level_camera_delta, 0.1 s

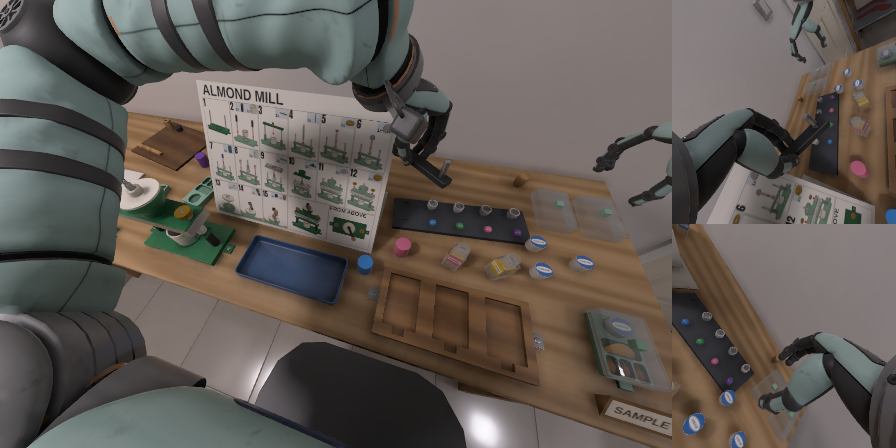R 399 261 229, 0 100 0, 0 0 100, 54, tips 13 7 104, 20 72 105, 5 74 105. L 97 217 253, 4 100 3, -83 5 -55, 11, tips 13 -29 103, 20 -52 105, 5 -52 104. Base. Head 17 46. Camera 470, -5 84 55, 100 6 0

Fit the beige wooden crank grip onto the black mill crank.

R512523543502509499488t500506500i500496500m500492500 L500500500500500500489t501484494i499508498m500508497 B500500500
